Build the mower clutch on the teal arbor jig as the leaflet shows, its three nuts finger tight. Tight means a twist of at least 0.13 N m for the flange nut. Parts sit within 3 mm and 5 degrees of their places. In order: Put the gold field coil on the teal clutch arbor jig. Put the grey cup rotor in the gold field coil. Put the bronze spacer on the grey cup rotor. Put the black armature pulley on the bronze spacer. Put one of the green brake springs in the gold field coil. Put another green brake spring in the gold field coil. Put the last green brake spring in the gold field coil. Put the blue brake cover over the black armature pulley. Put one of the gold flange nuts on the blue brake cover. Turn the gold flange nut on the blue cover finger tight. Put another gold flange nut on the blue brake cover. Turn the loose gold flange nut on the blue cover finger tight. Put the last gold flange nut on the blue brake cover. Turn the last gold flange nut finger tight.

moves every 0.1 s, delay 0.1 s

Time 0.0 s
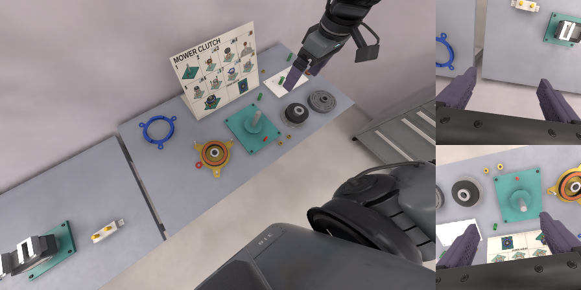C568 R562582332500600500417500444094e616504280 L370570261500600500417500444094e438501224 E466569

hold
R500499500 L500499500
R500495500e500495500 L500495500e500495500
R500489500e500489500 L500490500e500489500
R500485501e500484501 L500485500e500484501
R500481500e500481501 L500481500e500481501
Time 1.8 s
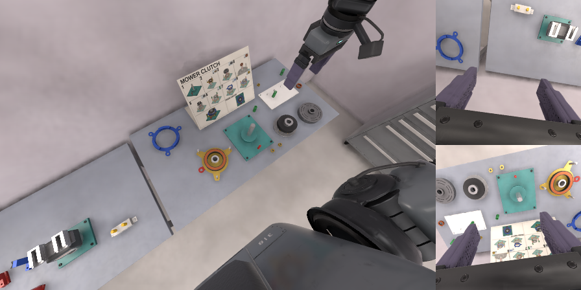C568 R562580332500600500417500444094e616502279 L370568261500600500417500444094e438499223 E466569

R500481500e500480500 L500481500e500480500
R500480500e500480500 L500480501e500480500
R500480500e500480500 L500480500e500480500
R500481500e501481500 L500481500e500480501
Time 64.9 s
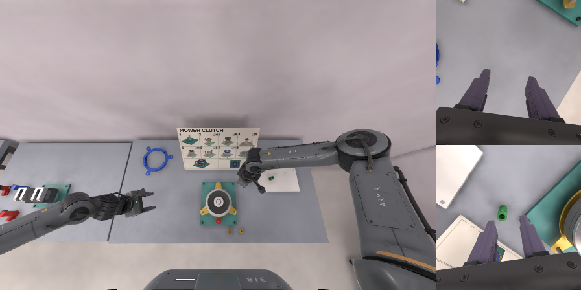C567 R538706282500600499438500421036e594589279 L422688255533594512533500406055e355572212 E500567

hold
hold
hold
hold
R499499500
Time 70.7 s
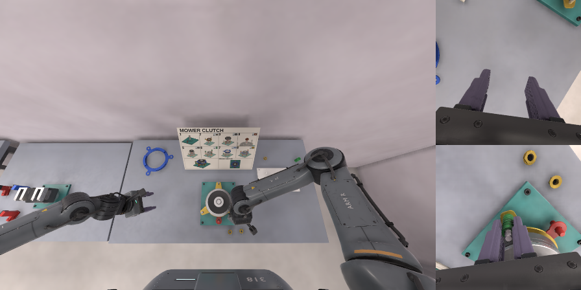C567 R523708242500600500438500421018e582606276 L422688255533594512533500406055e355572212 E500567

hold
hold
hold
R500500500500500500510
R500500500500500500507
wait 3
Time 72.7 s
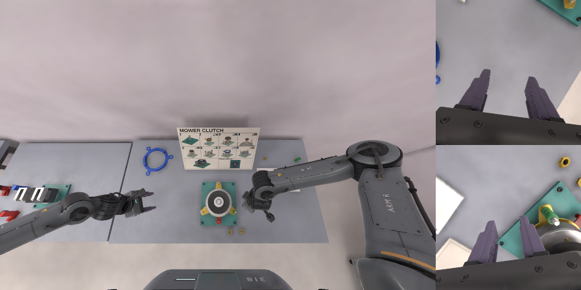C567 R544697258500600500438500421036e608588272 L422688255533594512533500406055e355572212 E500567

R539504531
R538504531e531494476
R538504531
R540504529
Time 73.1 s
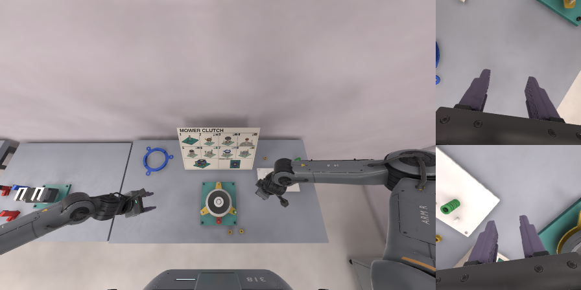C567 R561699271500600500438500421036e621584262 L422688255533594512533500406055e355572212 E500567

R538503530
R535505529
R527510522
R518513514
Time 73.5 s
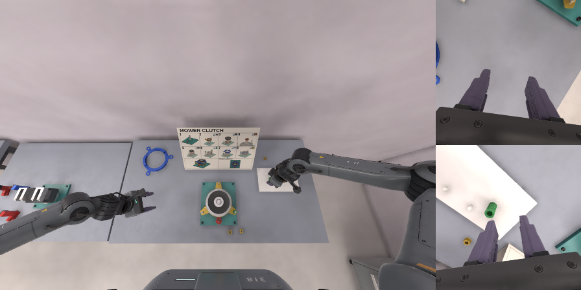C567 R577701284500600500438500421036e626582258 L422688255533594512533500406055e355572212 E500567

R509510506
hold
hold
hold
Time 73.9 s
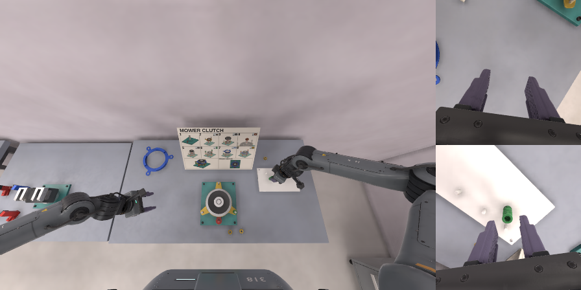C567 R580704287500600500438500421036e626583258 L422688255533594512533500406055e355572212 E500567

R500509501
R500518502
R500521500
R500519500e492509505
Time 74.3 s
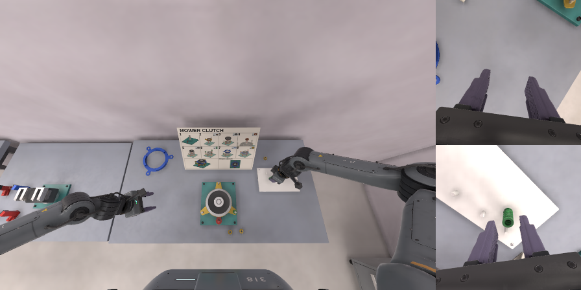C567 R580710287500600500438500421036e624587259 L422688255533594512533500406055e355572212 E500567

R500515500e493506505
R499510501
R500505500
hold
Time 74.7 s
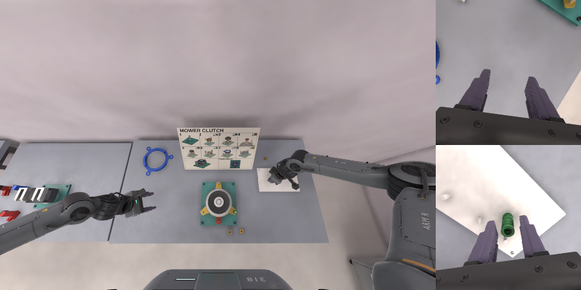C567 R580715287500600500438500421036e622589260 L422688255533594512533500406055e355572212 E500567

hold
R500500500500500500464
hold
hold
hold
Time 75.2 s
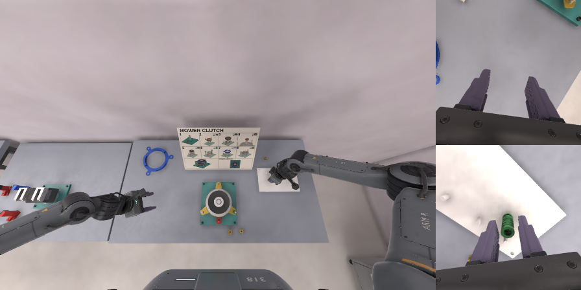C567 R580715287500600500438500421025e622589260 L422688255533594512533500406055e355572212 E500567

hold
hold
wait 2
R493489499500499500500
R483477498500496500500
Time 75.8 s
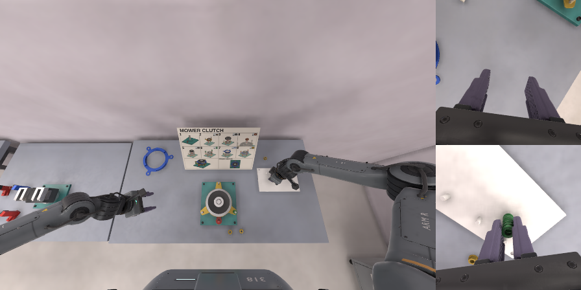C567 R579714287500600500439500421018e622588260 L422688255533594512533500406055e355572212 E500567

R470474498500490500500
R459477496500484500500
R452482494500481500500e476494524
R450486494500480500500
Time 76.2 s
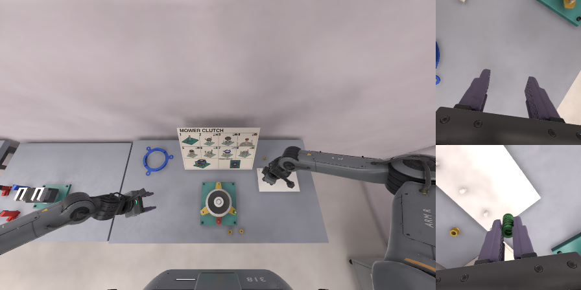C567 R565704285500600500454500411018e619586264 L422688255533594512533500406055e355572212 E500567

R450487495500480500500
R450487495500480500500
R451487494500480500500
R451487494500480500500e458497522
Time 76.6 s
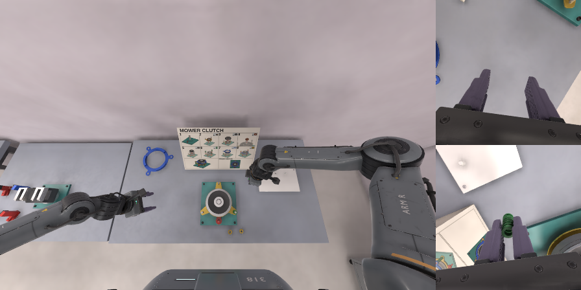C567 R541697283500600501487501401018e601585277 L422688255533594512533500406055e355572212 E500567

R451488494500480499500e454496521
R450487495500480500500e454497517
R450487495499480500500e454496514
R452488495500480500500e453496511
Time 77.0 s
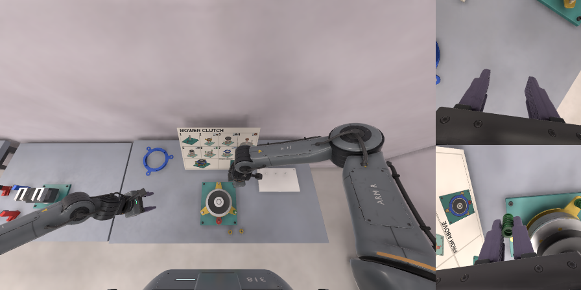C567 R519692280500600500518500402018e581584285 L422688255533594512533500406055e355572212 E500567

R456492495500483500500e457499507
R463497495500487500500e463500504
R476504497500493500500
R490509499
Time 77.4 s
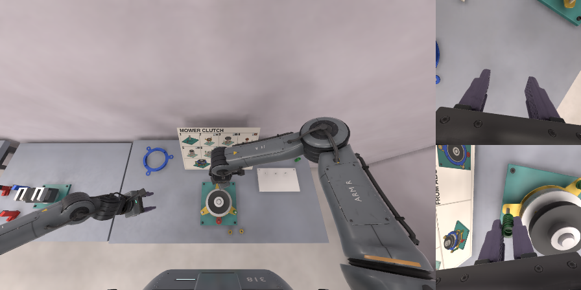C567 R503690279500600500537500407018e565583287 L422687255532594512533500406055e355572212 E500567

R498507500
hold
hold
hold
hold
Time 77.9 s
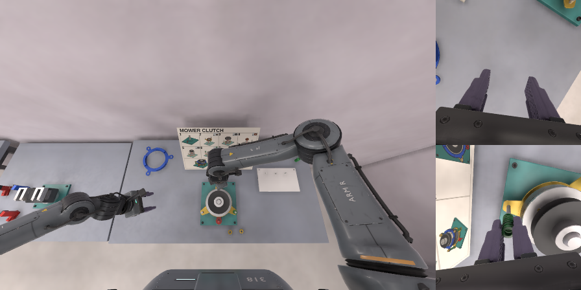C567 R502692279500600500537500407018e564585287 L422687255533594512533500406055e355572212 E500567

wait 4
R500503500
R500505500
R500506500
R500505500
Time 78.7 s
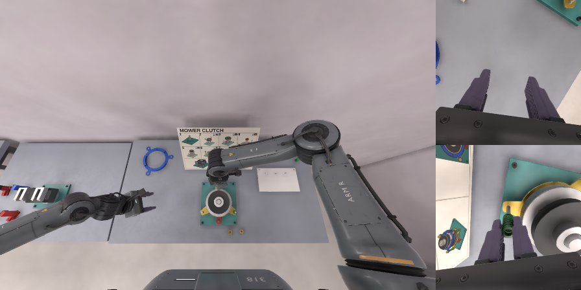C567 R502694278500600500537500407018e564586286 L422687255533594512533500406055e355572212 E500567

hold
hold
hold
R500511500
R500522500
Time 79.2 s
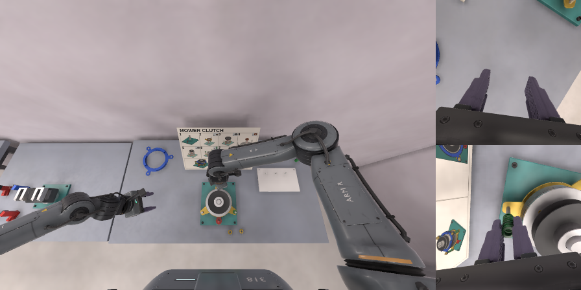C567 R502695278500600500537500407018e564586286 L422687255533594512533500406055e355572212 E500567

R500525500
R500523500
R500519500500499501500
R500513500
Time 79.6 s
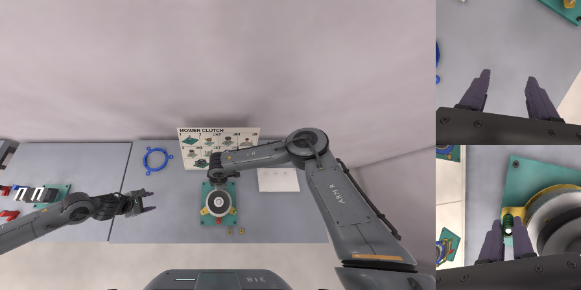C567 R502706278500600500537500407018e562594284 L422687255533594512533500406055e355572212 E500567

hold
R500501500
hold
hold
R500500500
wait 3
R500500500500500500510
R500500500500500500507
hold
hold
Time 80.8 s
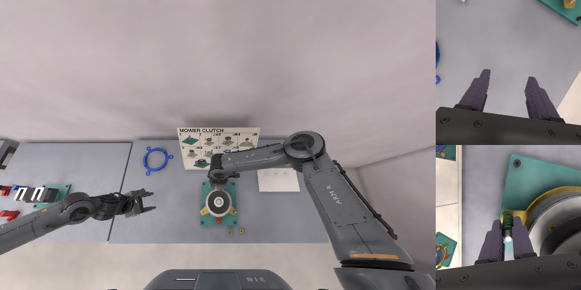C567 R502708279500600500538500407018e562595284 L422687255533594512533500406055e355572212 E500567

hold
hold
R500495500
R501482500
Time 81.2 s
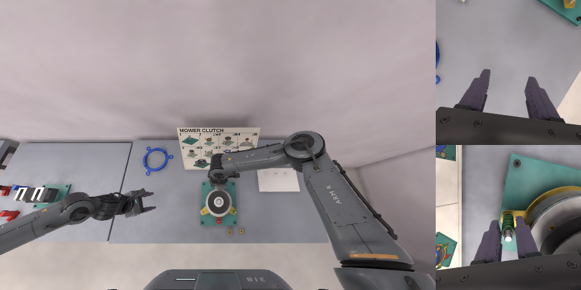C567 R502708278500600500538500407025e562594284 L422687255533594512533500406055e355572212 E500567

R505475502500501500511
R515481505
R528490508
R540497512e534487500
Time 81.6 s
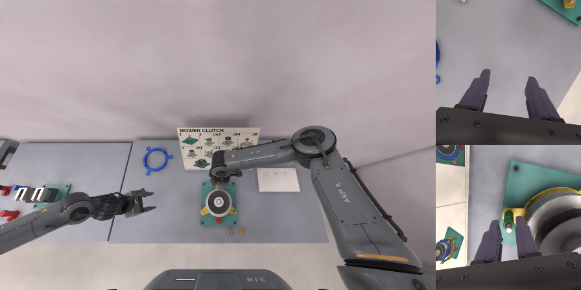C567 R507699280499600500537500407025e570589285 L422687255533594512533500406055e355572212 E500567

R548501515
R552502516
R552502515500499500500
R552502515
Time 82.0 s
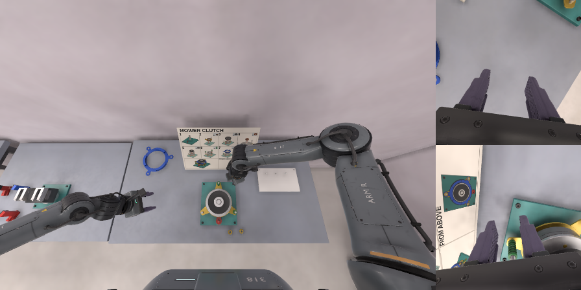C567 R528699286500600500537500407036e589584283 L422687255533594512533500406055e355572211 E500567

R551502516
R552502516e539497482
R551502516e536498481
R551502515e533498480
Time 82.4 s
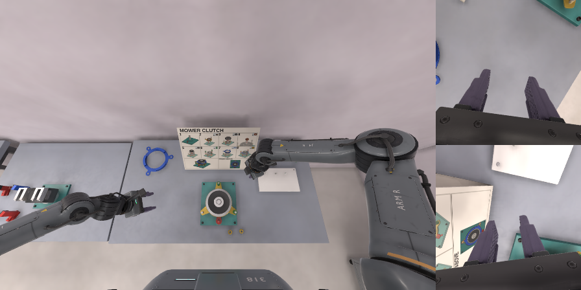C567 R551700293499600500538500407036e606581275 L422687255533594512533500406055e355572211 E500567

R552502516e531501478
R552502516
R552502516
R551502517e519501483
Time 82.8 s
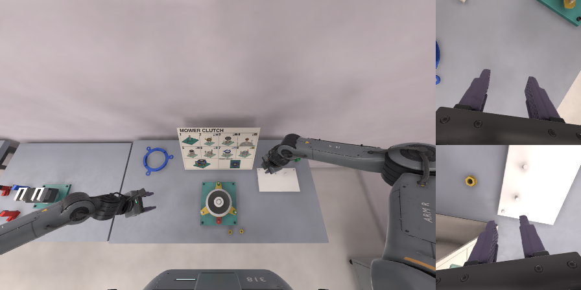C567 R574701300499600500538500407036e618581266 L422688255533594512533500406055e355572212 E500567

R551502516e517503483
R551502515
R551502516
R552502516
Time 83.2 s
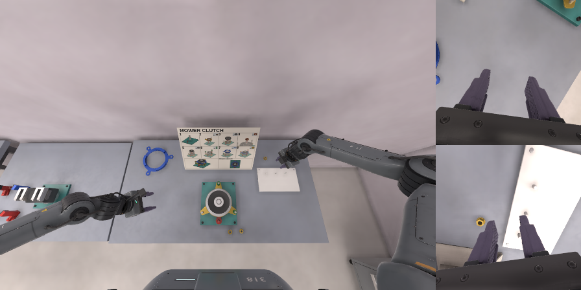C567 R596702307499600500538500407036e624581260 L422688255533594512533500406055e355572212 E500567

R551502515
R550502515
R545504514
R533510510
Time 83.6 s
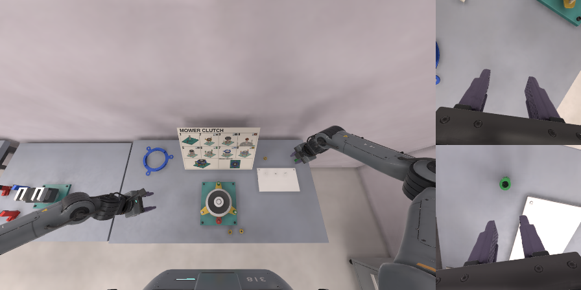C567 R619703314499600500538500407036e624583260 L422688255533594512533500406055e355572212 E500567

R520512506
R508508503500499499500
hold
hold
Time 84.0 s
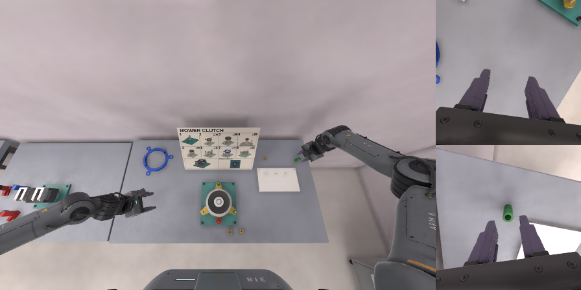C567 R626707316500600500539500408036e622586261 L422688255533594512533500406055e355572212 E500567

hold
R501509500
R502518500
R500522499
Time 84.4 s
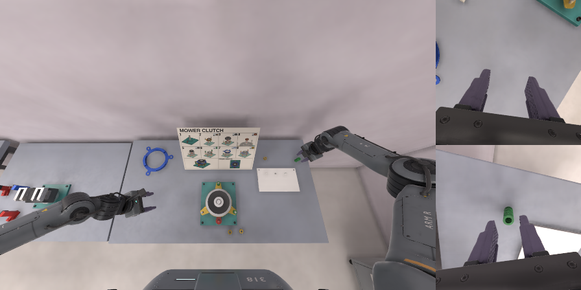C567 R627711316500600500538500408036e620589262 L422688255533594512533500406055e355572212 E500567

R500519500
R500514501
R500510500
hold
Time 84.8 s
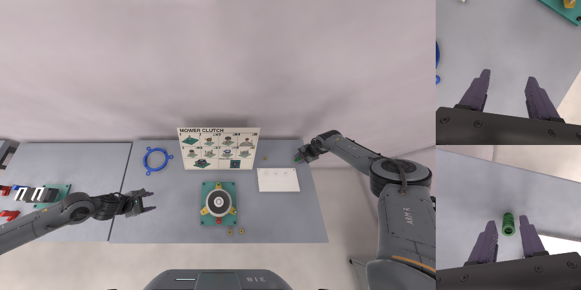C567 R627718316500600500538500408036e616595263 L422688255533594512533500406055e355572212 E500567

R500501500
R500500501500500500464
hold
hold
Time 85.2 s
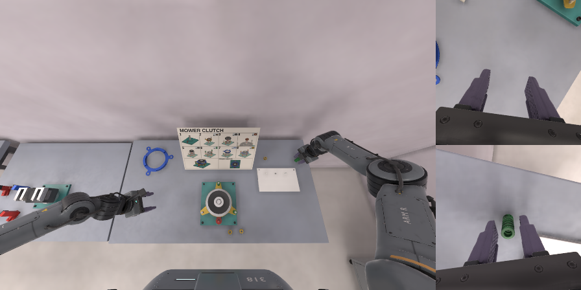C567 R627718316500600500538500408036e615595264 L422688255533594512533500406055e355572212 E500567

hold
hold
hold
hold
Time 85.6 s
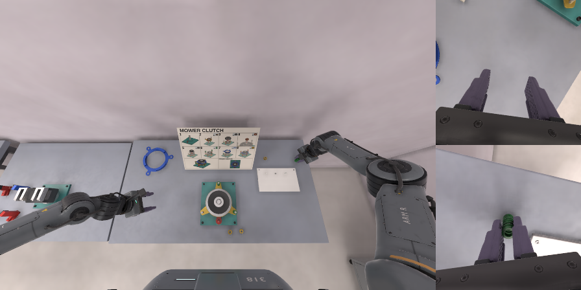C567 R627718316500600500538500408017e615595264 L422688255533594512533500406055e355572212 E500567

hold
R494486497e511483498
R487473494
R481471491500497500500
R475476486500493500500
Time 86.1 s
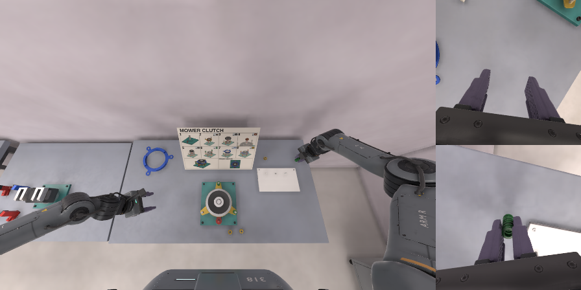C567 R622709314500600500540500408017e622586261 L422688255533594512533500406055e355572212 E500567

R466482482500489500500
R461487480499485501500
R456489478499483501500e506494495
R454488477500483500500e505496495
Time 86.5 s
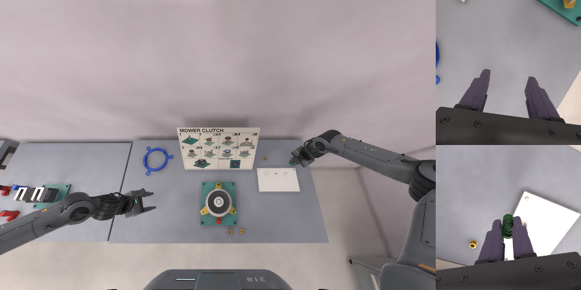C567 R608703307500600500556500417017e626581258 L422688255533594512533500406055e355572212 E500567

R454488476500483500500
R454488477500482500500
R454489477499482500500
R454489477499483501500
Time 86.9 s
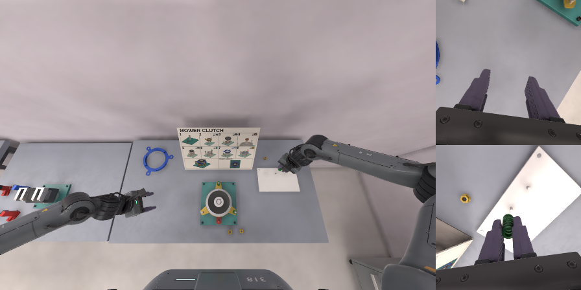C567 R585697295500600500578500438017e627579258 L422688255533594512533500406055e355572212 E500567

R454488477500483501500
R455488476500482500500e484498517
R454489476500482500500e480497521
R453488477499482500500
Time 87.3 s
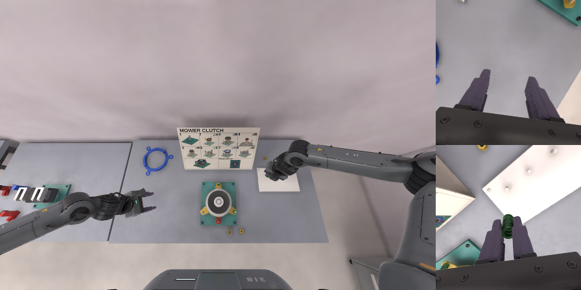C567 R567692286500600501591500458017e623578262 L422688255533594512533500406055e355572212 E500567

R454488476499482500500
R454488477500483500500
R454489476500483500500
R454489477500482500500
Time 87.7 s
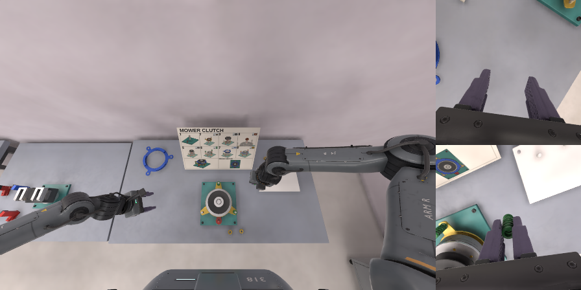C567 R544686274500600501599500487017e607579275 L422687255533594512533500406055e355572211 E500567

R454488476499482500500e455499524
R454488477499483500500
R454488477500483500500
R453489476500482500500e443495517
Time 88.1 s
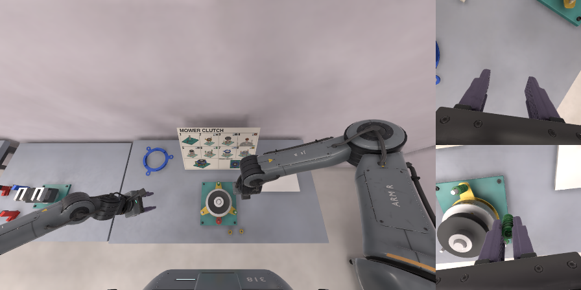C567 R523681264500600500599500514017e586579284 L422687255533594512533500406055e355572212 E500567

R453490476500482500500e441494513
R454492477500482500500e441499506
R453497476500482500500
R453502476500482500500
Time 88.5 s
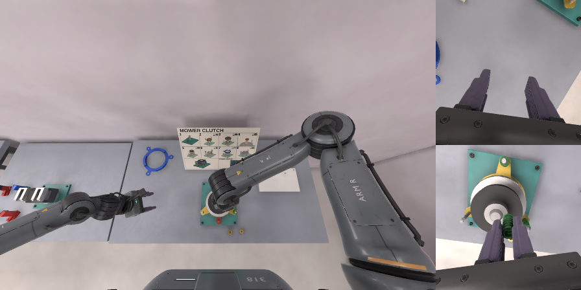C567 R503678253500600500591500541017e559579288 L422688255533594512533500406055e355572212 E500567

R454508477500483501500
R457515478500484501500
R466524482500490500500
R475528487500496500500e475525486
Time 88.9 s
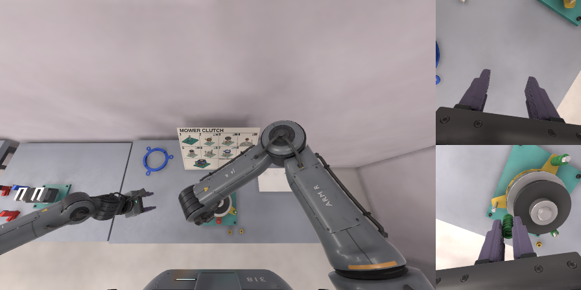C567 R484685244500600500580500560017e538585283 L422688255532594512533500406055e355572212 E500567

R487523493e490521491
R496515498
R500508501
hold
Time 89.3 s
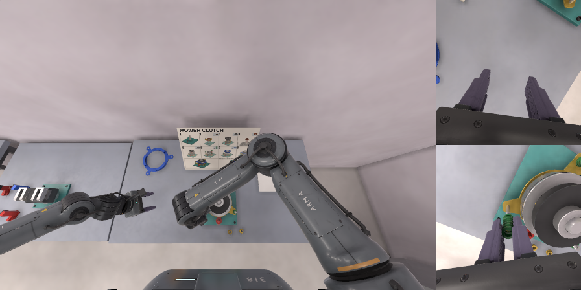C567 R481692242500600500579500561017e535592280 L422687255533594512533500406055e355572212 E500567

hold
hold
R500502498
R500504497
R500505498
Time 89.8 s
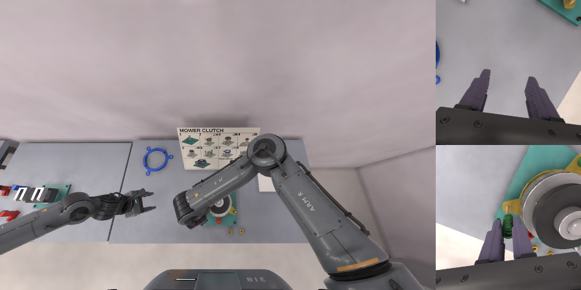C567 R481693242500600500579500561017e535592280 L422687255533594512533500406055e355572212 E500567

R500505499
hold
R500501500
R500500500499500500500
